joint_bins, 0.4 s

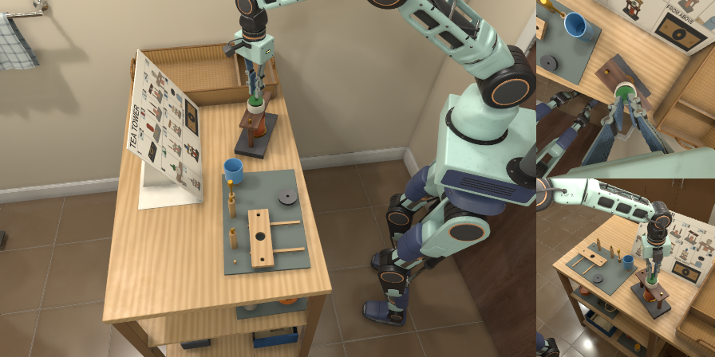R joints -13 51 -27 73 24 62 95, 639 -30 204, 0 0 -100, 93 -38 0, 12. Torso joints 441. Base. Camera 308 851 969, 19 -58 -79, -95 -31 0

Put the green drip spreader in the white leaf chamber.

128 130 129 129 129 125 128 15 128 128 128 128
